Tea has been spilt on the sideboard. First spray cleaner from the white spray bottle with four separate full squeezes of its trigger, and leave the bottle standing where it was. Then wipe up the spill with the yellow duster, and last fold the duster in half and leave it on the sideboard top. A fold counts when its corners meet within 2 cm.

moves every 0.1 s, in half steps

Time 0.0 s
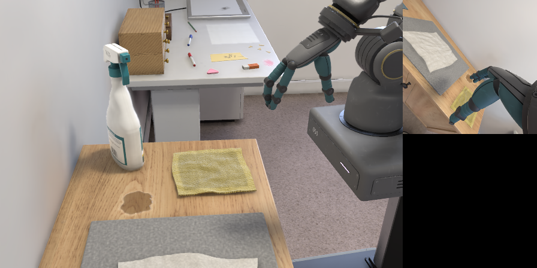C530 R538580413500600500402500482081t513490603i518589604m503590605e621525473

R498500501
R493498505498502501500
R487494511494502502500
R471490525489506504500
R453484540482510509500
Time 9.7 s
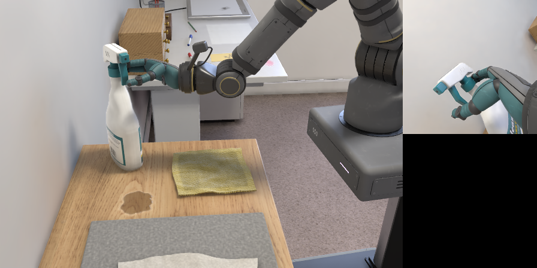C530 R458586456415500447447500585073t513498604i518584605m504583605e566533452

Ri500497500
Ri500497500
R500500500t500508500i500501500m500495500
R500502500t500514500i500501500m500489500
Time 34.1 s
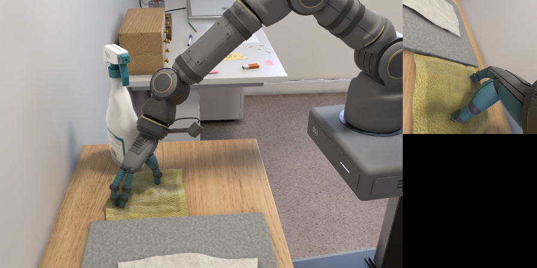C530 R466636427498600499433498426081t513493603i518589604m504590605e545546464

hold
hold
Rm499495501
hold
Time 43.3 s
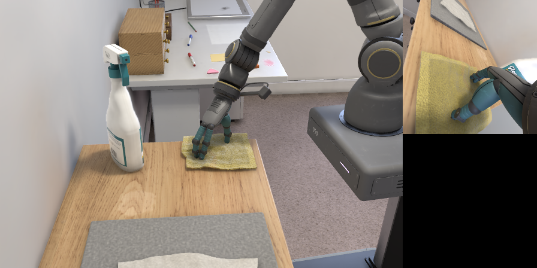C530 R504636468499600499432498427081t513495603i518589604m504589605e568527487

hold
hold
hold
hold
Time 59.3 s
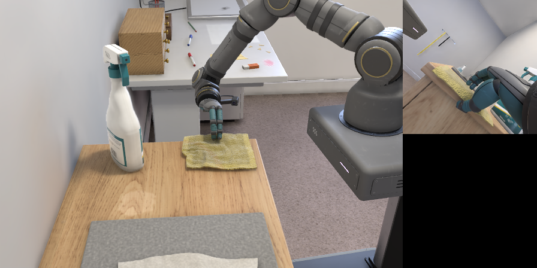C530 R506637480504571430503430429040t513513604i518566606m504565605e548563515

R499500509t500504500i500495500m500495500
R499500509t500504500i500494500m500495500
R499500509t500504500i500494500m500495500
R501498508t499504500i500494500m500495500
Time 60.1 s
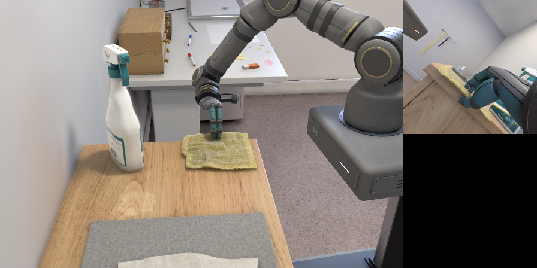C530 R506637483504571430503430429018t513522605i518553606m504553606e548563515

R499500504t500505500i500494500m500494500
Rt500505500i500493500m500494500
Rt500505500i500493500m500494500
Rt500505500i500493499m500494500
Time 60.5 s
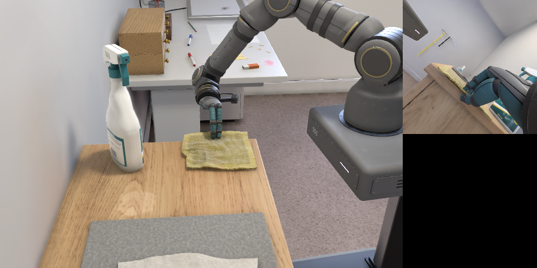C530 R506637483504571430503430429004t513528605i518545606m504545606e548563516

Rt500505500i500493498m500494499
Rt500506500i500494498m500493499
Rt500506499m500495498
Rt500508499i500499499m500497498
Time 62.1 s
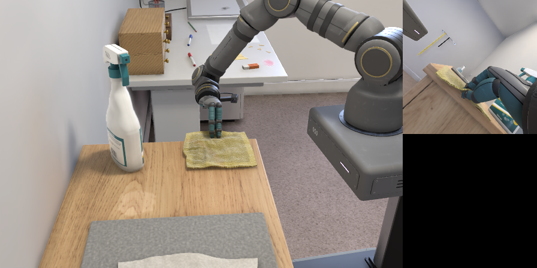C530 R506636483503571429504429429000t513534604i518543606m503540605e548563516

R501498496504500499500
R501492491508500499500
R502478482517500500500
R501464474526500501500
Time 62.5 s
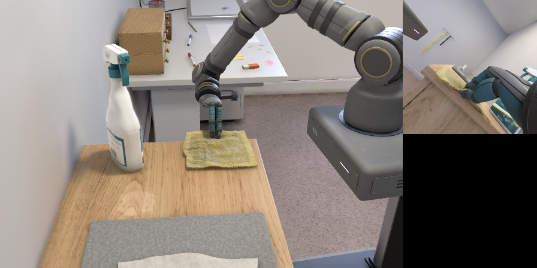C530 R506635482503574433503433426000t513534605i518543606m503539605e549561515

R500450464535500502500
R502444459541500502500
R502448459543500502500
R503456461546500503500
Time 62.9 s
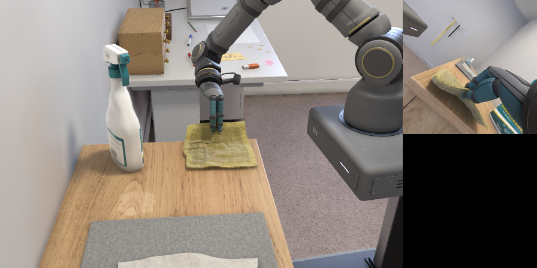C530 R506628477503586448504448414000t513534605i518543606m503539605e553546506

R502464463547500502500
R501470466547500502500
R501476466547500502500
R501480466547500502500
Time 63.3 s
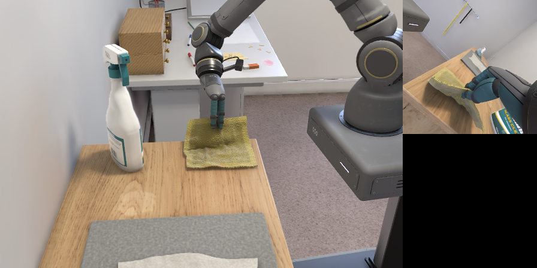C530 R506623472501597475504475403000t513534605i518543606m503539605e559535496

R502482463547500502500
R502486463547500502500
R501490461547500502500
R501494461546500503500
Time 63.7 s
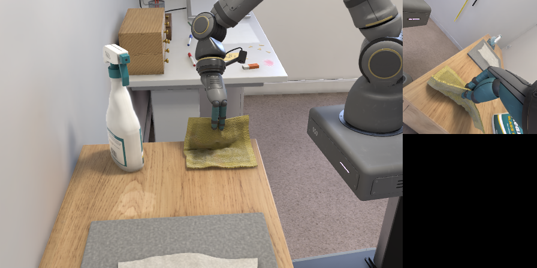C530 R507621466500600502505502400000t513534605i518542606m503539605e565529487

R502498463541500502500
R501500468537500504500
R500500477529500503500
R499500485520500501500
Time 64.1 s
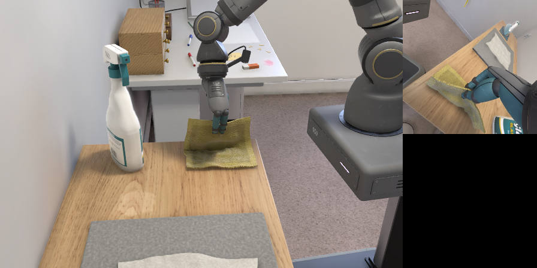C530 R507621462499598521504521402000t513534605i518542605m503538605e568526481

R499500492511500500500
hold
hold
hold
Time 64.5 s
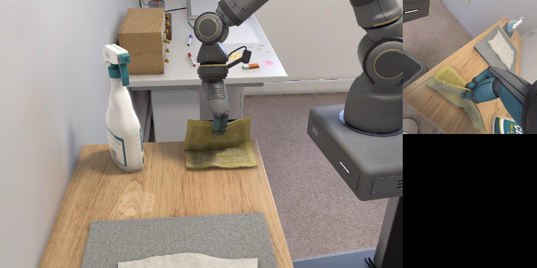C530 R507621461499597525504525403000t513534605i518542605m503538605e568526480

hold
R499502496504500501500
R499508490508500499500
R498516475517500500500
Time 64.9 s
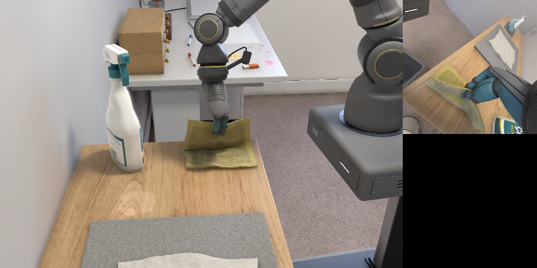C530 R507621461499596527504527404000t513534605i518542605m503538605e568526479

R495524463524500502500
R496530455530500502500
R496534455533500503500
R498538458532500501500
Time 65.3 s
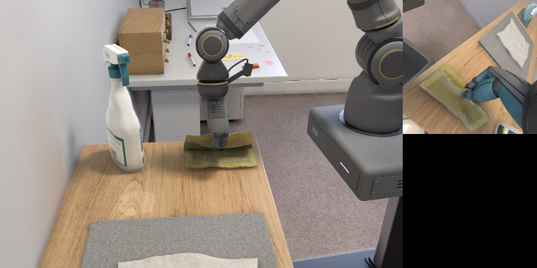C530 R506626454498591542504542409000t513534605i518542605m503538605e565527475

R499540462530500502500
R500534470524500502500
R501526478518500502500
hold
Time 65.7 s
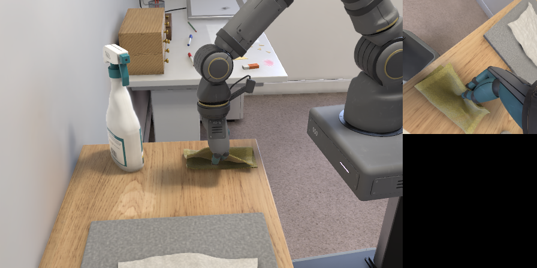C530 R506631450498584554504554416000t513534605i518542605m503538605e562530469

hold
R499502498
hold
hold
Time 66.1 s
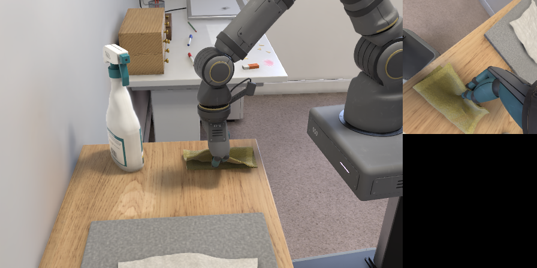C530 R506632450497584555504555416000t513534605i518542605m503538605e561530468

hold
R500492506496500499500
R501482515493500498500
R503468527485500499500
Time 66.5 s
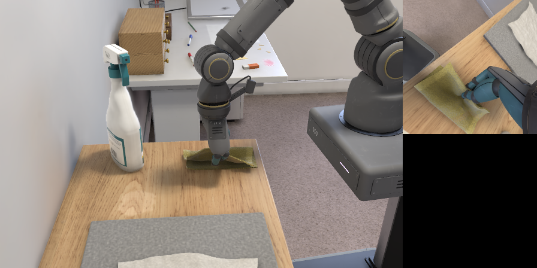C530 R506630451498585553504553415000t513534605i518542605m503538605e562530469

R505458537478500499500
R504456547474500499500
R504460552472500499500
R504470545476498498500
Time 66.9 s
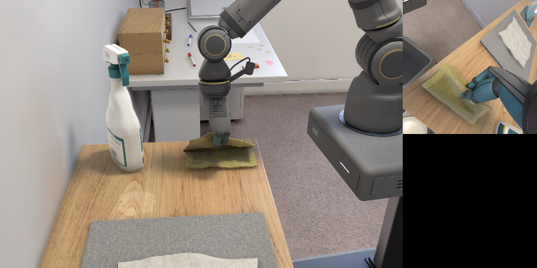C530 R507624457498591541504541409000t513534605i518542605m503538605e566527475

R501480533481500500500
R501494515493500498500
R501504497502500499500
R501518480515500499500
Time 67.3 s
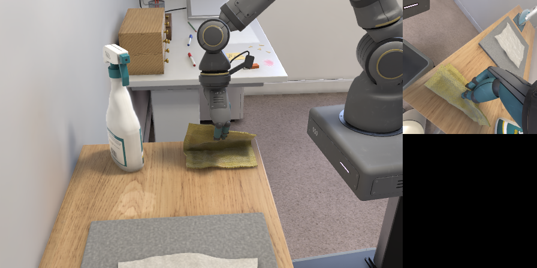C530 R508623459498593537504537407000t513534605i518542605m503538605e568526477

R501528468523500500500
R500538464529500503500
R502542463527500503500
R500538470522500503500
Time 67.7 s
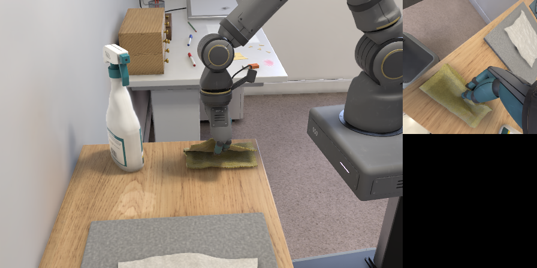C530 R508629454498587550504550413000t513534605i518542605m503538605e565528473

R500530477517500500500
R499518485
R500508494
hold
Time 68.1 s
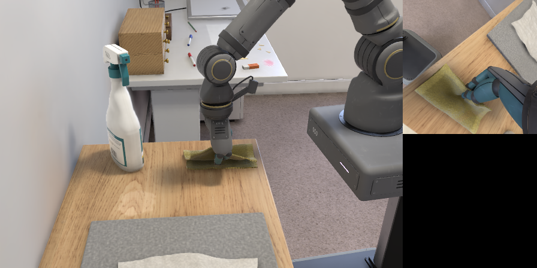C530 R508632452498584555504555416000t513534605i518542605m503538605e562530470

hold
hold
hold
hold
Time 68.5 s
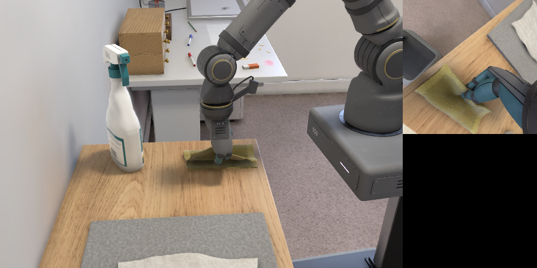C530 R508632452498584555504555416000t513534605i518542605m503538605e562530470

R501500502
hold
hold
hold
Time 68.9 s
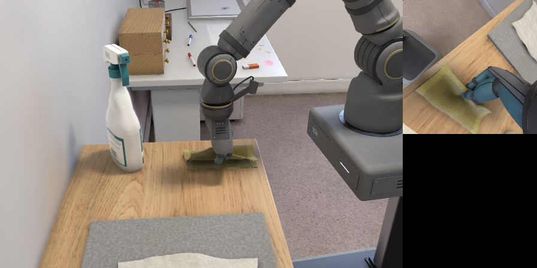C530 R508632452498584555504555416000t513534605i518542605m503538605e562530470

Rt505537476i496474484m502488492
Rt503528485i498483491m501495496
Rt501507496i499500498m500507499
Rt500491500i500513500m500513501
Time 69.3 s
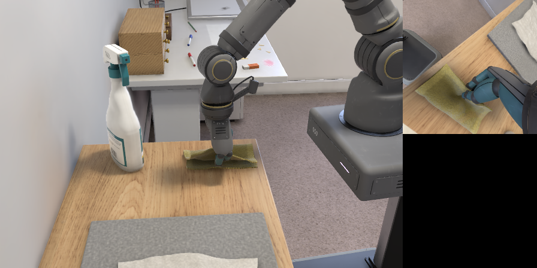C530 R508632452498584555504555416000t512534604i518544605m503542604e562530470

Rt500488500i500515500m501517501
Rt501486501i500514500m501515501
Rt500493500i500506500m500507500
Rt500498500i500501500m500501500
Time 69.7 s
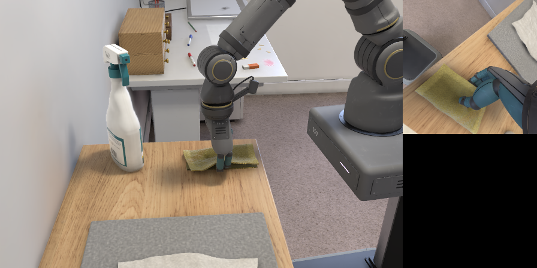C530 R508632452498584555504555416022t513522604i518557605m504556605e562530470

Rt500501500i500498500
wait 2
R499492492t500494500i500506500m500506500
R500484483t500488500i500512500m500512500
R499466475t500484500i500516500m500516500
R501448474t500482500i500517500m500518500
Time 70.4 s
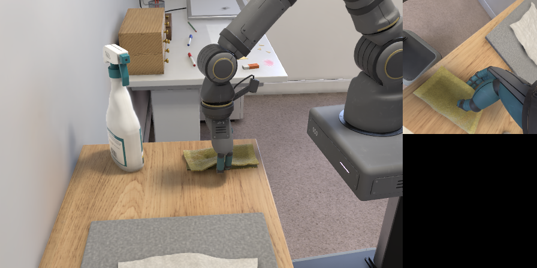C530 R508630450498584555504555416041t513513605i518567605m504567605e563529469

R500426483494500500500t500481500i500518500m500518500
R500412494485500499500t500482499i500514500m500517500
R500408506470500500500i500509499
R498412513461500499500i500505499
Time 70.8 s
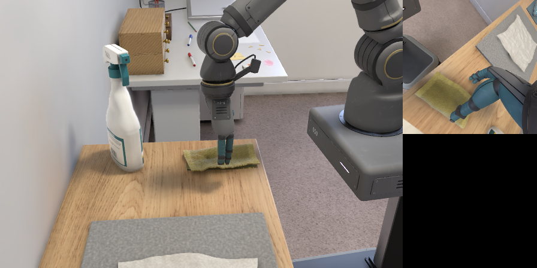C530 R508619448498586551504551414081t513493604i518586605m504586606e569526471

R498422518457500498500
R498434518459500498500
R498450513467500497500
R499466509476500498500
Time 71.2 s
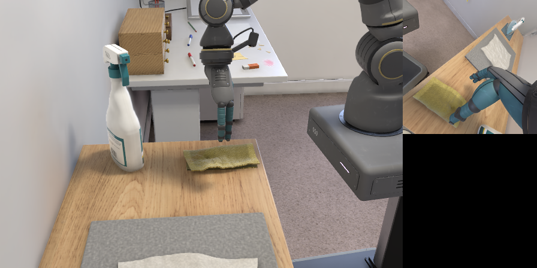C530 R508607449498596528504529404081t513490603i518589604m504589605e575523475

R498480505
hold
hold
hold
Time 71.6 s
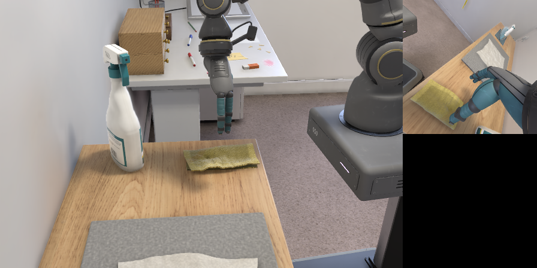C530 R508604450499597523505523403081t513490603i518589604m504589605e576523476

hold
R495510504
R488520508
R476542517502500499500
R465560525
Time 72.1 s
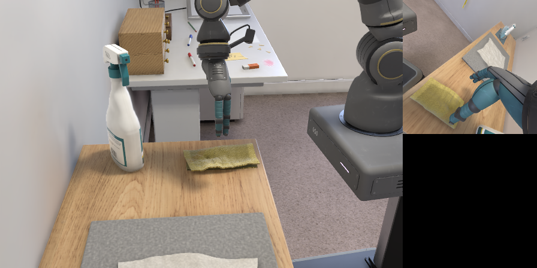C530 R507607451499597523505523403081t513490603i518589604m504589605e573524476

R454578531504500501500
R449588535504500501500
R452588532
R461582527503500501500
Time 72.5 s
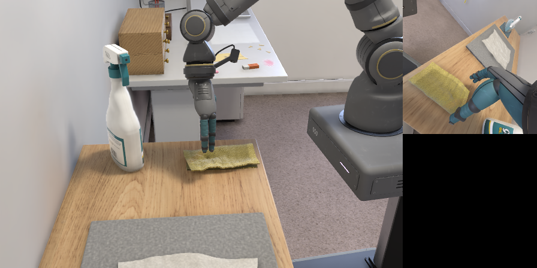C530 R499620456499597525505525403081t513490603i518589604m504589605e562529478

R474570518503500501500
R486560509
R495546504e479516495
R499534503
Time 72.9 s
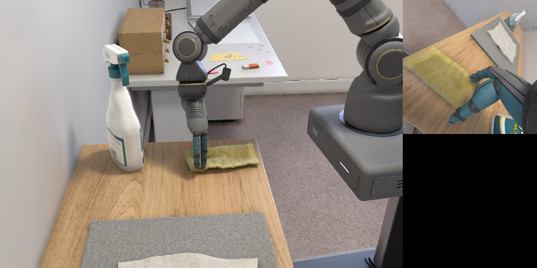C530 R496629458499597526505526404081t513490603i518589604m504589605e556534478

hold
R500510500
R498504501
R496502501m500501500
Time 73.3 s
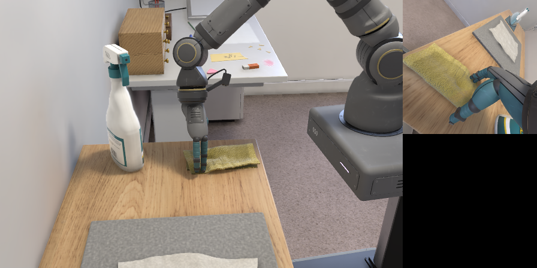C530 R496632458499597526504526404081t513490603i518589604m504589605e555534478

R493502505
R491502505
R489502506
R489502506m499501500
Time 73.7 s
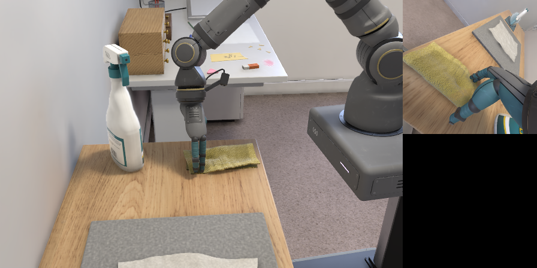C530 R495632458499597526505526403081t513490603i518589604m504590605e554535478

Rm498501500
hold
hold
hold
R498490501
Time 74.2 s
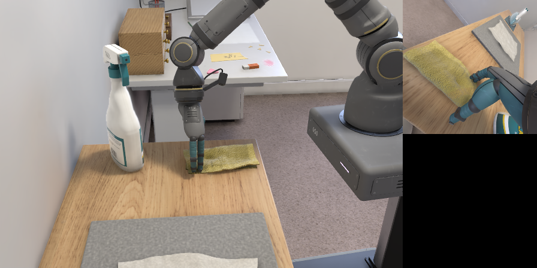C530 R494632459499597526505526403081t513490603i518589604m504590605e554535478

R498476501
R502454499m499499501
R507434495m500499500
R518414485m501499500
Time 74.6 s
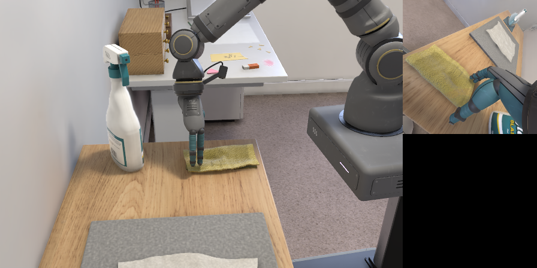C530 R494627458499597526504526404081t513490603i518589604m502590605e556533478

R529400475
R535396468
R537402468
R529420475
